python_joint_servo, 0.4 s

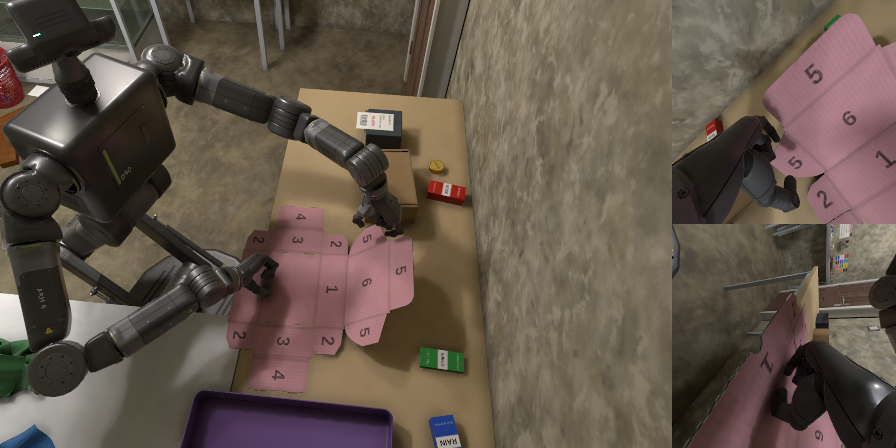R joints 49 45 -72 113 61 -35 -61, 434 -43 4, 63 21 -75, -31 95 0, 9, tips 17 29 106, 18 64 108, 6 43 75, -10 40 66, -21 39 60. L joints 74 14 -50 57 43 -94 43, 628 141 104, -34 -8 -94, -91 -22 35, 36, tips 16 -14 109, 15 -85 110, 6 -44 74, -10 -40 66, -22 -39 59. Torso joints 269. Base. Camera 790 -513 1053, -22 54 -81, 92 39 1
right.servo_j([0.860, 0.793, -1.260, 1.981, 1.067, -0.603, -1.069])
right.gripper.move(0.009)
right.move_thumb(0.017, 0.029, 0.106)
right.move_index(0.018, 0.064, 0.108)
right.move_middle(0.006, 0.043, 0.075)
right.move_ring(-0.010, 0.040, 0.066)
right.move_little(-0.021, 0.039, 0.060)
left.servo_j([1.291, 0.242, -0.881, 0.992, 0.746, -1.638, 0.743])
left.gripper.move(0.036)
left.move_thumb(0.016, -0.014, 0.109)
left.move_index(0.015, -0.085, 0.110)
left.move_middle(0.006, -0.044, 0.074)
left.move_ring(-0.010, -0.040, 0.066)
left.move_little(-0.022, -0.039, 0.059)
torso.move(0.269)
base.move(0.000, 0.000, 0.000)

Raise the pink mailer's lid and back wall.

right.servo_j([0.846, 0.786, -1.270, 1.960, 1.055, -0.595, -1.072])
right.gripper.move(0.017)
right.move_thumb(0.024, 0.027, 0.109)
right.move_index(0.016, 0.073, 0.113)
right.move_ring(-0.011, 0.040, 0.066)
left.servo_j([1.261, 0.212, -0.866, 0.816, 0.734, -1.438, 0.651])
left.gripper.move(0.029)
left.move_thumb(0.015, -0.013, 0.110)
left.move_index(0.017, -0.072, 0.109)
left.move_middle(0.006, -0.044, 0.075)
left.move_little(-0.021, -0.039, 0.059)
torso.move(0.268)
